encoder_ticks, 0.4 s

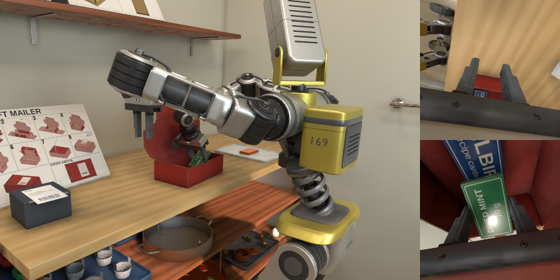R joints 103 -1 -120 77 98 -93 -25, 466 -67 920, 6 -50 -86, 99 11 0, 54. L joints 125 54 -111 104 -69 93 -37, 419 253 1070, 0 0 -100, 99 10 0, 34. Torso joints 401. Base. Camera -361 889 1274, 62 -76 -21, -77 -63 3
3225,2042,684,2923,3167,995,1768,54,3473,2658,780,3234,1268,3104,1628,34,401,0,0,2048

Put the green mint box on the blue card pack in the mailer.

3203,2109,752,2959,3190,1113,1758,48,3473,2657,779,3234,1268,3104,1628,34,401,0,0,2048
